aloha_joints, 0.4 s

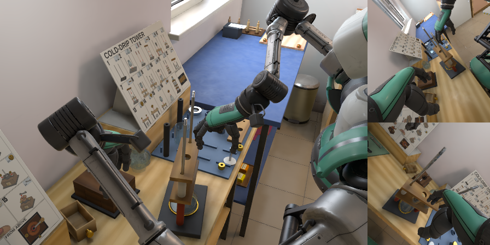R joints 123 25 -103 130 71 -81 98, 362 16 1030, 1 -9 -100, 99 16 -1, 71, tips 15 4 124, 24 90 126, 6 90 125, -10 40 66, -22 39 60. L joints 72 60 -39 87 106 -97 -50, 490 298 1100, 0 0 -100, -21 98 0, 66, tips 15 -6 124, 24 -86 125, 6 -87 126, -10 -40 66, -21 -39 60. Torso joints 269. Base. Camera 186 704 1565, 31 -78 -55, -92 -40 4
[1.251, 1.042, -0.673, 1.515, 1.855, -1.697, -0.870, 0.68, 0.015, -0.006, 0.124, 0.024, -0.086, 0.125, 0.006, -0.087, 0.126, -0.010, -0.040, 0.066, -0.021, -0.039, 0.060, 2.145, 0.428, -1.801, 2.277, 1.247, -1.420, 1.704, 0.74, 0.015, 0.004, 0.124, 0.024, 0.090, 0.126, 0.006, 0.090, 0.125, -0.010, 0.040, 0.066, -0.022, 0.039, 0.060, 0.269, 0.000, 0.000, 0.000]

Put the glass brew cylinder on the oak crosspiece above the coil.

[1.251, 1.041, -0.673, 1.514, 1.854, -1.697, -0.871, 0.68, 0.015, -0.006, 0.124, 0.024, -0.087, 0.125, 0.006, -0.087, 0.126, -0.010, -0.040, 0.066, -0.021, -0.039, 0.060, 2.171, 0.620, -1.897, 2.323, 1.213, -1.458, 1.657, 0.74, 0.015, 0.004, 0.124, 0.024, 0.090, 0.126, 0.006, 0.089, 0.125, -0.010, 0.040, 0.066, -0.021, 0.039, 0.060, 0.269, 0.000, 0.000, 0.000]
